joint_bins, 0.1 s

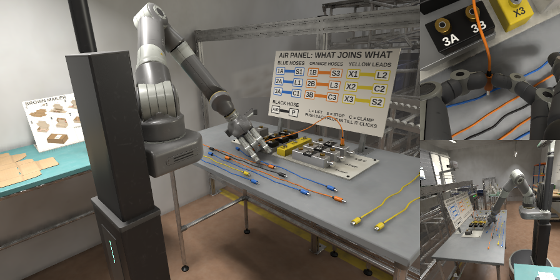R joints -63 47 -46 130 -109 -2 -97, 544 56 36, 42 -32 -85, -53 -85 6, 5, tips 0 -17 158, 30 95 176, 0 11 159, -30 107 171. Torso joints 810. Base. Camera -376 -801 521, 58 75 -32, 77 -63 -8

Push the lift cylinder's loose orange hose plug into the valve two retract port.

118 139 114 125 128 110 147 0 128 128 128 128 128 128 128 128 128 128 128 128 128 128 128 128
